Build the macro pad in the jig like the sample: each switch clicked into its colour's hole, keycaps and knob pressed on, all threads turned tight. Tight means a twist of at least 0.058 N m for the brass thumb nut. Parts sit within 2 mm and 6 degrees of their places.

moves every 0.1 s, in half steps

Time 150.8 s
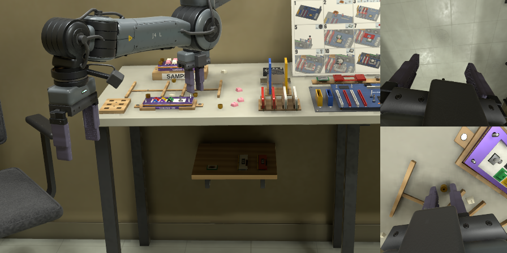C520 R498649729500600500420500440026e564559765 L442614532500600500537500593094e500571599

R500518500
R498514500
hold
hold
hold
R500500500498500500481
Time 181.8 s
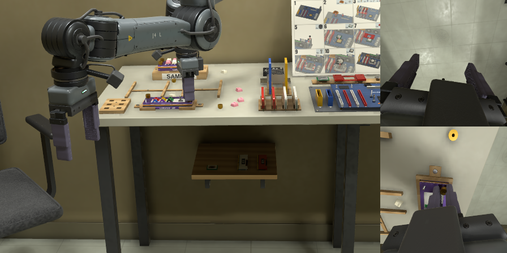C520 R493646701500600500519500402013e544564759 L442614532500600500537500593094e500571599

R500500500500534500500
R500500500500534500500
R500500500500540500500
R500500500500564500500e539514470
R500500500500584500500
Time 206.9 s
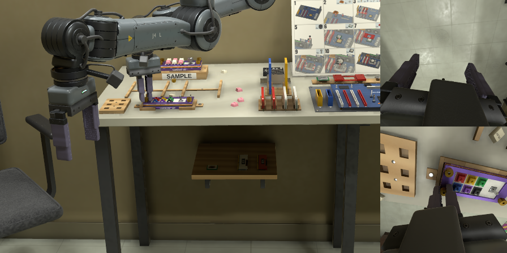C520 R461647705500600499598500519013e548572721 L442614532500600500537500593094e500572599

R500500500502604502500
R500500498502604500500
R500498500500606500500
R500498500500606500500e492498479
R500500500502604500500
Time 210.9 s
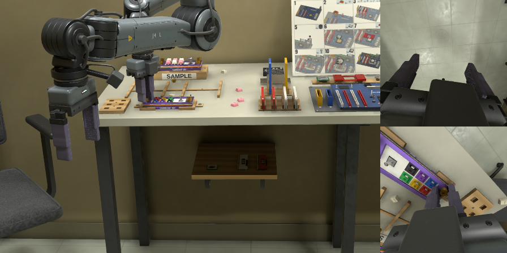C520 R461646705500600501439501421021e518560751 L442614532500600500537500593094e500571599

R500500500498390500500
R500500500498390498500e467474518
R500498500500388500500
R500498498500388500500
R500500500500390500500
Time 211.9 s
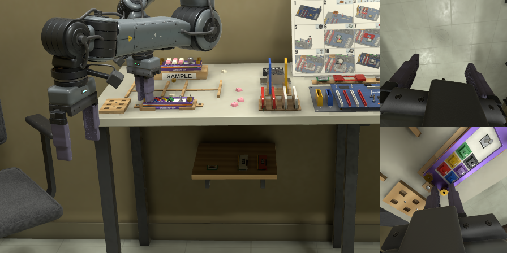C520 R461646705500600500579501439021e502546759 L442614532500600500537500593094e500572599

hold
R500500500500502500486
R500500500500508500500
R500500500500530500500
R500500500500556500500
R500500500500580500500
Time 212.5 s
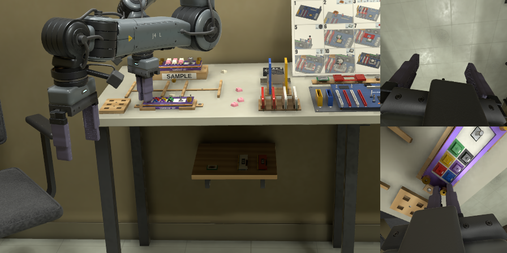C520 R461646705500600500562500422013e504548758 L442614532500600500537500593094e500572599

R500500500498598500500e535530490
R500500500498604500500
R500500500500604500500
R500500498500606500500
R500500498500606500500
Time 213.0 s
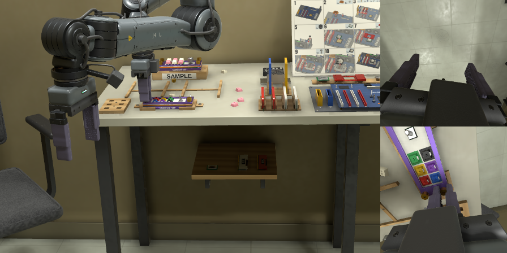C520 R461646705500600500479500402013e514556755 L442614532500600500537500593094e500571599

R500500500500606500500
R500500500500606500500e540530472
R500500500500606500500
R502500498500606500500
R500500498500604500500
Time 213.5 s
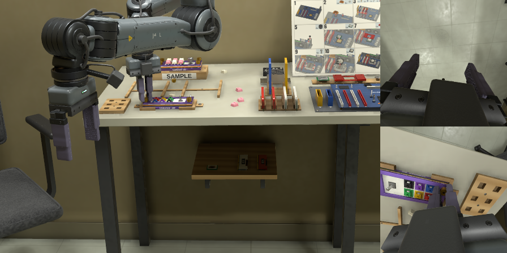C520 R461646705500600500405500468013e524564747 L442614532500600500537500593094e500571599

R500500498500604500500
R500500500500606500500
R500500498500606500500
R500500500500604500500
R500500498500604500500
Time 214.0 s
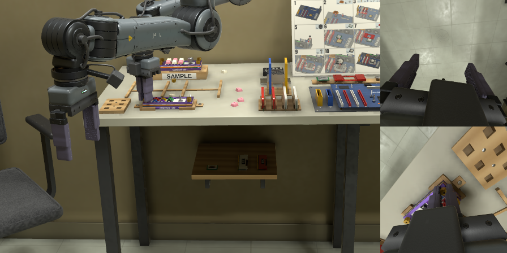C520 R461646705500600500423500564013e535570736 L442614532500600500537500593094e500571599

R500500498500606500500
R500500498500606500500
R500500498500604500500
R500500498500604500500
R500500498500604502500
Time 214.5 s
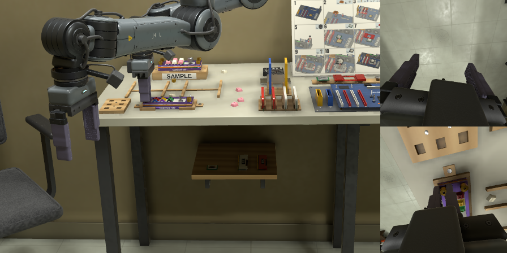C520 R461647705501600500514500599013e544572727 L442614532500600500537500593094e500571599

R500500498500604502500
R500500498500606500500
R500498498500606500500
R500498500500604500500
R500498500500604502500
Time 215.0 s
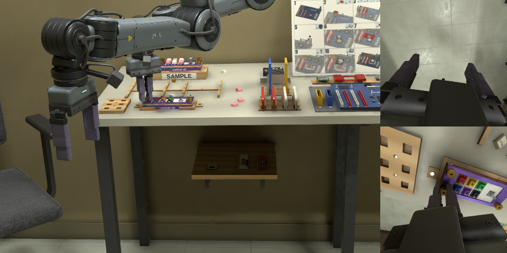C520 R461646705500600499595500530013e548572721 L442614532500600500537500593094e500571599

R500500500502606500500
R500500500500604500500
R500498500500604500500
R500498500502606500500e490498481
R500500500502606500500
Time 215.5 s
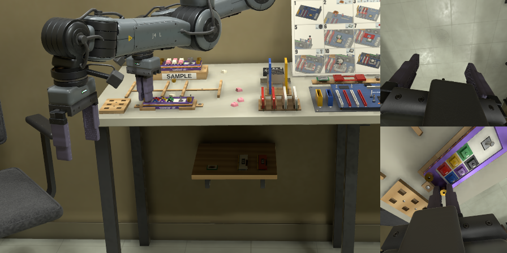C520 R461646705500600500575500434013e547572714 L442614531500600500537500593094e500571599

R500500500500602500500
R500498500500590500500
R500498500502574500500
R500500500502542500500
R500500500e498500502
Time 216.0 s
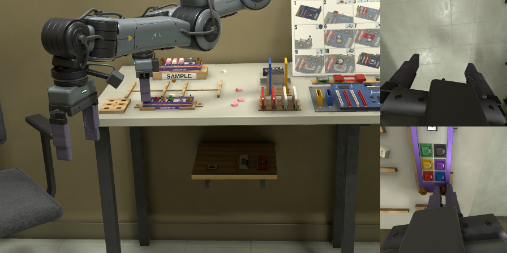C520 R461647705500600500509500400013e543570707 L442614532500600500537500593094e500571599

R500498500500500500500
hold
R500500500500500500510
R500500500500498500508
R500498500500496500500
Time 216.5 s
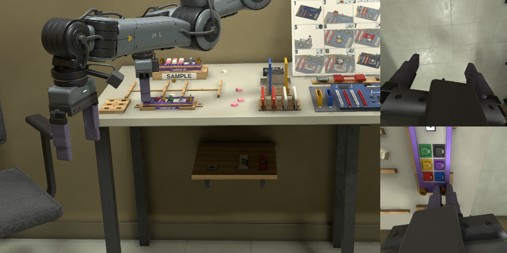C520 R461647705500600500509500400013e543570707 L442614532500600500537500593094e500571599

R500498500500476500500
R500500500500450500500
R500500502500426500500
R500500500500404500500
R500500500500394500500
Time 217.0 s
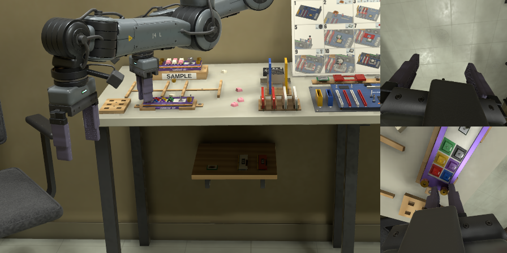C520 R461646705500600500552500415021e546571713 L442614532500600500537500593094e500571599

R500500500500394500500
R500500500498392500500
R500500500498392500500
R500500500500392500500
R500500500500394500500
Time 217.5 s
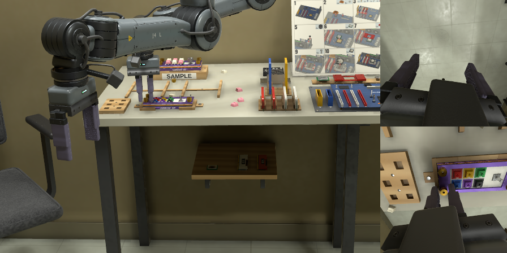C520 R461646705500600500600500503021e548572720 L442614532500600500537500593094e500571599

R498500500500394500500
R500500500500392500500
R500500500498392500500e488500523
R500500500498394498500
R500500502500394498500
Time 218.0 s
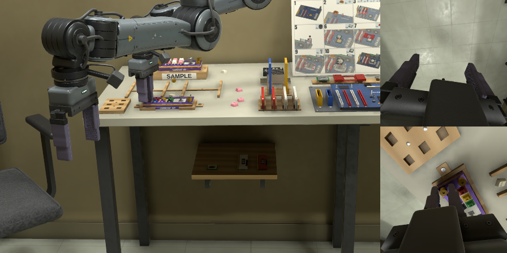C520 R461646705500600500539500592021e545572727 L442614532500600500537500593094e500572599

R500500498500392500500
R500500498500392500500
R500500500500392500500
R500500500500392498500
R500500500500394498500
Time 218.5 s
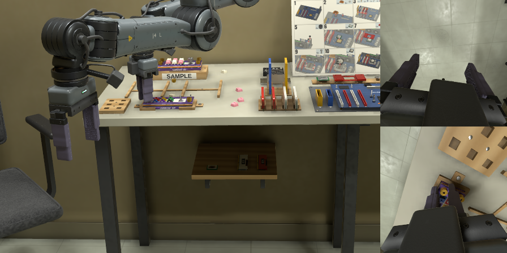C520 R461646705500600500439500579021e538570734 L442614532500600500537500593094e500572599

R500500500500394500500
R500500500500392500500
R500500502500394498500
R498500500500394498500
R500500500500394498500
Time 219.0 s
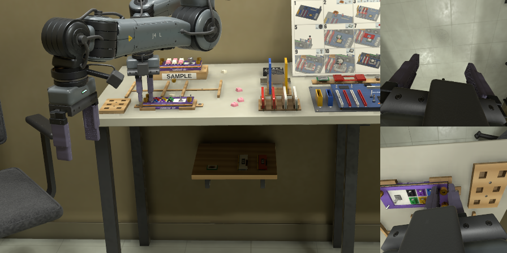C520 R461646705500600500400500497021e525565745 L442614532500600500537500593094e500572599

R500500500498392500500
R500500500498392500500
R500500500500394500500
R500500498500394500500
R500500498500392500500
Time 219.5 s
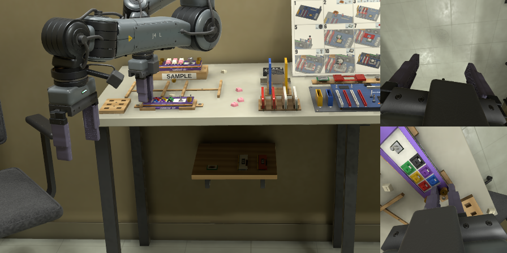C520 R461647705500600500461500408021e514557754 L442614532500600500537500593094e500572599

R500498500500402500500
R498498500500416500500
R500500500500446498500
R500500500500480498500
hold
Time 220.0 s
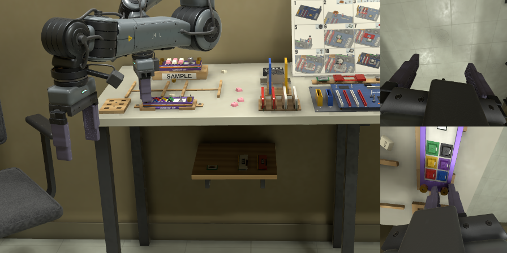C520 R461646705500600500524500403021e508551757 L442614532500600500537500593094e500572599

hold
R500500500500502500486
R500500500500508500500
R500500500500530500500
R500500500500556500500
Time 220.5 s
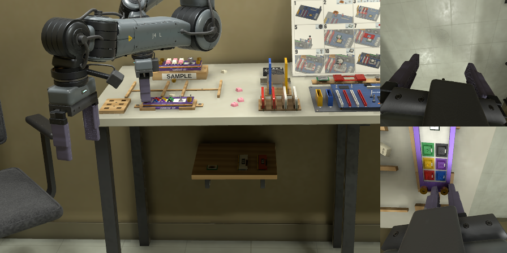C520 R461646705500600500507500400018e509552757 L442614532500600500537500593094e500572599

R500500498500580500500e532526486
R500500500500598502500
R502500500500606500500
R500500500500602500500
R500500500502576500500
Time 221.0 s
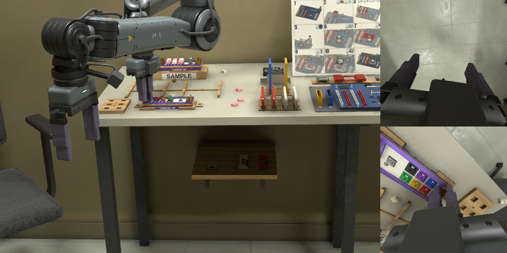C520 R461646705500600500430500428013e518559752 L442614532500600500537500593094e500571599

R500500500500548500500
R500500500500538500500
R500500500500536500500
R500500498500534500500
R500500498500540500500
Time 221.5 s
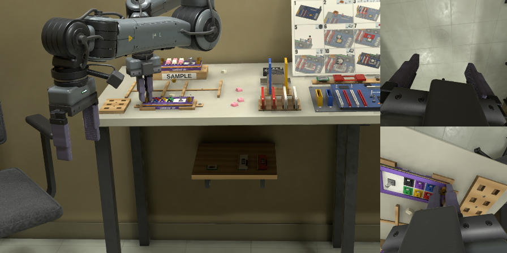C520 R461646705500600500406500465013e522562749 L442614532500600500537500593094e500571599

R500500500500566500500
R500500500500592500500
R500500498500602500500
R500500498500606500500
R500500498500606500500
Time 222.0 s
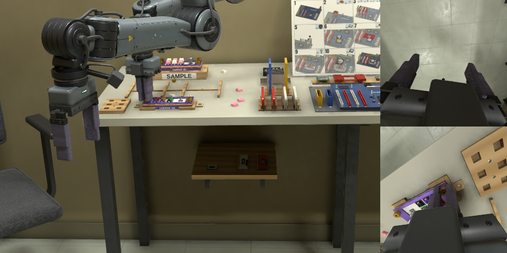C520 R461646705500600500415500553013e531568740 L442614532500600500537500593094e500571599

R500500500500600500500
R500500500500576500500
R500500500500550500500
R500500500500536500500
R500500500500534500500
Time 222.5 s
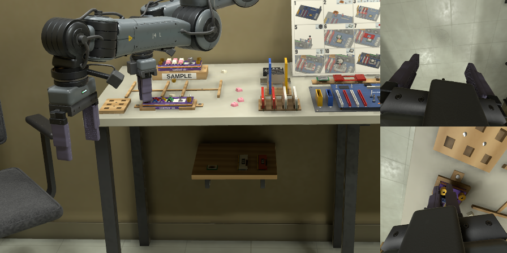C520 R461646705500600500460500591013e538570733 L442614532500600500537500593094e500571599

R500500500500534500500
R500500500500534500500
R500500500500534500500
R500500500500536500500
R500500500500536500500
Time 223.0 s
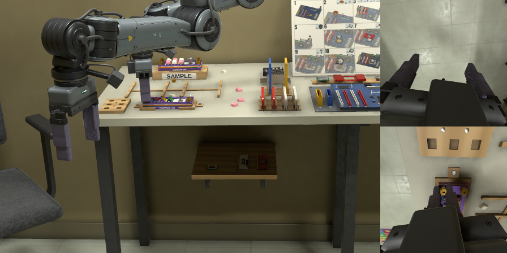C520 R461646705500600500493500600013e541571730 L442614532500600500537500593094e500571599

R500500500500534500500
R500500500500534500500
R500500500500540500500
R500500500500566500500
R500500500500588500500
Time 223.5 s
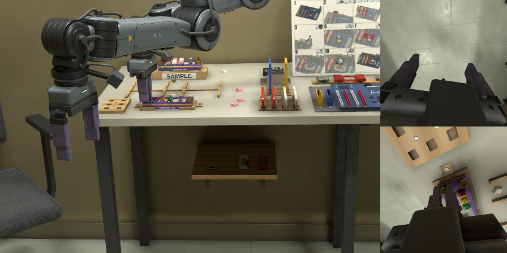C520 R461646705500600500542500591013e545572727 L442614532500600500537500593094e500571599

R500500500500574500500
R500500500500548500500
R500500500500536500500
R500500500500534500500
R500500500500534500500
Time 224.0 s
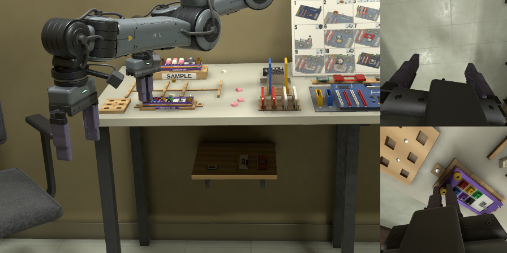C520 R461646705500600500578500563013e547572724 L442614532500600500537500593094e500571599

R500500500500540500500
R500500500500566500500
R500500500500588500500
R502500500500572500500
R502500500500548500500
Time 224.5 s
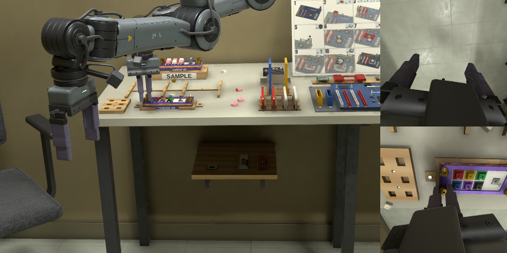C520 R461646705500600500600500507013e548572720 L442614532500600500537500593094e500571599

R502500500500538500500
R502500500500500500500
hold
R500500502
hold
hold
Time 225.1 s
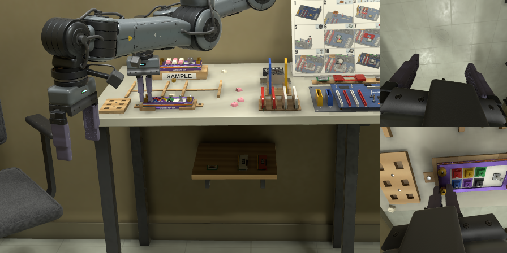C520 R461646705500600500600500502013e548572720 L442614532500600500537500593094e500571599

R500500502500502500500
R500500502500516500500
R500500500500534500500
R500500500500552500500
R500500500500564500500
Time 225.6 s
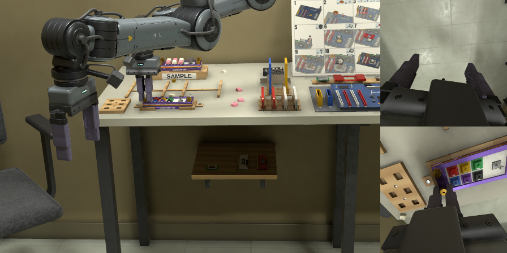C520 R461646705500600500596500472013e548572718 L442614532500600500537500593094e500571599

R500500500500560500500
R500500500500550500500
R500500500500530500500
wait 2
R502500500500500500510
R502500500500500500507
hold
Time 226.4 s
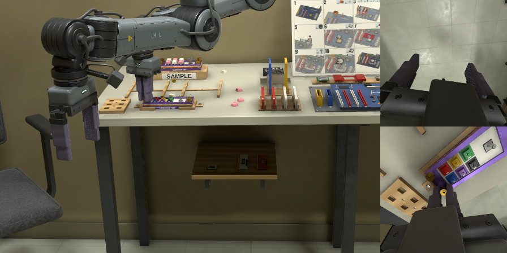C520 R461646705500600500584500445013e547572715 L442614532500600500537500593094e500571599

hold
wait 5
R498500500
hold
hold
hold
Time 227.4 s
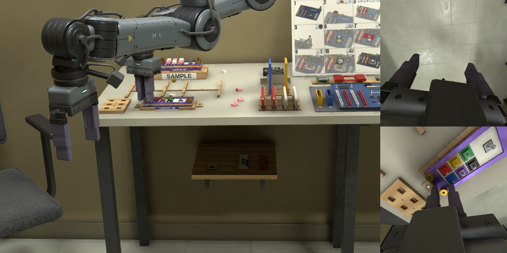C520 R461647705500600500584500445020e547572715 L442614532500600500537500593094e500571599

R500476500500486500506
R501454508500466500500
R509458539500436500500
R519474570500408498500
R523488583500392498500
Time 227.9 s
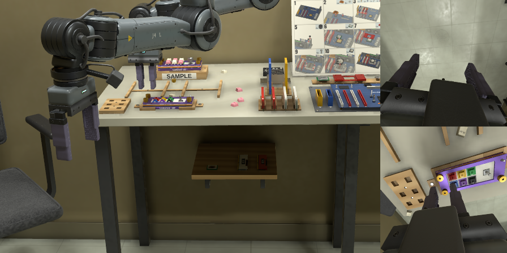C520 R463638713500600500599500490026e552572722 L442614532500600500537500593094e500571599

R521496582500388500500
R518500576500388500500
R518502574500388500500
R517500572500388500500
R519500570500386500500
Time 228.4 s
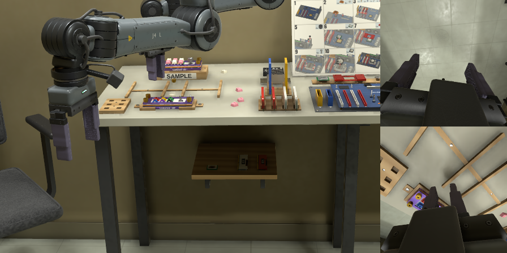C520 R468638732500600500564500577026e557572723 L442614532500600500537500593094e500571599

R519500570500386500500
R519500570500388500500e480500514
R519500572500388500500e473500521
R518500576500386500500e472500527
R520500576500390498500
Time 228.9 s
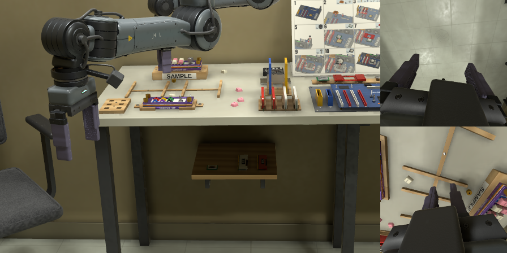C520 R474638753500600500461500592026e553572727 L442614532500600500537500593094e500571599

R520500576500398498500e477498539
R517504570500414500500e492496536
R515508558500430500500e502496532
R511516539500450500500e509494539
R506520521500470500500
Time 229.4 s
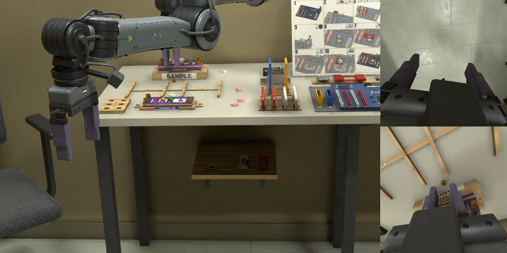C520 R479640772500600500405500530026e551571737 L442614532500600500537500593094e500571599

R502514512502486500500
hold
R500502498500500500500
hold
R500502500500504500500
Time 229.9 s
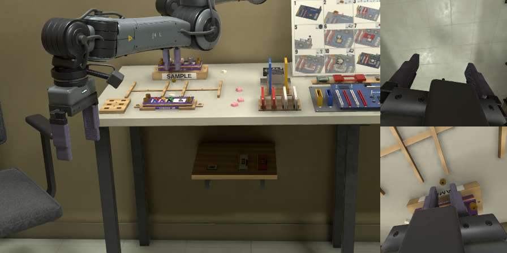C520 R480642773500600500403500524026e552570741 L442614532500600500537500593094e500571599

R502512498500522500500
R503524495500538500500
R503528495498532500500
R502526498500520502500
R500522500
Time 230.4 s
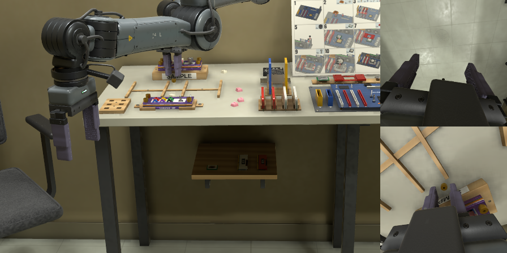C520 R480648772500600500411500546026e555570742 L442614532500600500537500593094e500571599

R502520500500502500500
R500516500
R500514500
hold
R500502500
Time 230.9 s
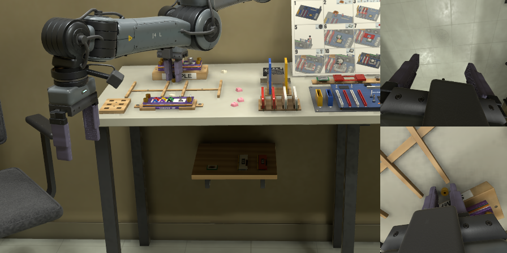C520 R480652772500600500412500547026e555569744 L442614532500600500537500593094e500571599

hold
R500500500
R500500500500500500480
hold
hold
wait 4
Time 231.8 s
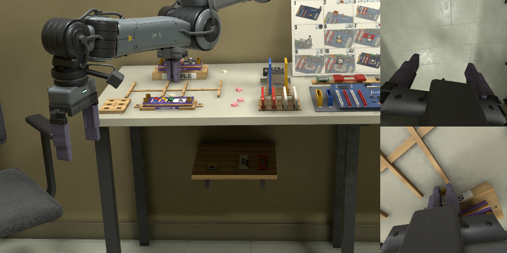C520 R480652772500600500412500547013e555569744 L442614532500600500537500593094e500571599

hold
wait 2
R500496500
R500492500
R500486500
R500480500
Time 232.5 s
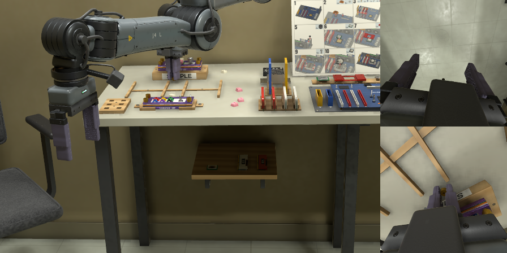C520 R480649772500600500412500547013e555569743 L442614532500600500537500593094e500571599

R498464500
R499448496500496500500
R505444481500476500500
R511450459500452498500e479512418
R519470436500428498500e503508414
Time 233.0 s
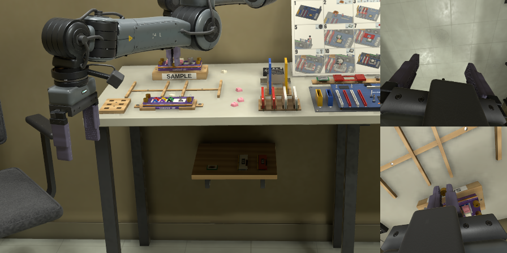C520 R482636766499600500403499522013e551572730 L442614532500600500537500593094e500571599

R521490415500410498500e532502441
R523500416500404500500e546500465
R520500423500402500500e547498477
R519500425500402500500e542496486
R518502423498402500500e540494497
